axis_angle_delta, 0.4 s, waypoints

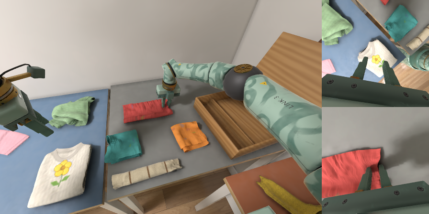R 646 -170 14, 0 9 -100, -1 -100 -9, 20. L 463 248 204, 8 -8 -99, -86 -50 -3, 40. Base. Head -14 46. Camera 173 -20 503, 68 -17 -72, -25 -97 0

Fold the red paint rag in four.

right position: 0.0 0.7 -0.3; rotation: 1.00 0.02 0.01 3.5; gripper: 1.1
left position: 0.1 0.0 0.0; rotation: 0.11 -0.04 -0.99 0.6
base: 0.0 0.0 0.0
head: 0.2 0.1
